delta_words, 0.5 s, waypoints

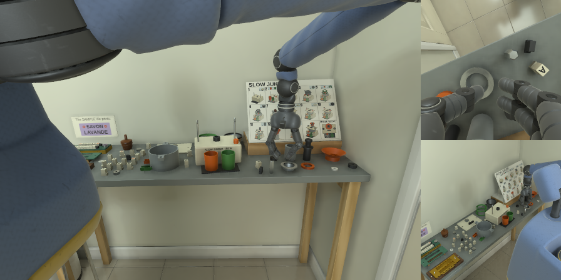R 279 361 830, 0 100 -1, -88 1 47, 20, tips 0 -22 177, 15 20 179, -15 20 179. Base. Camera 426, -1 33 94, 100 4 0

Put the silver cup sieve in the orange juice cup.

R down 39 tipaway 1 open 1t500500500i500500500m500500500
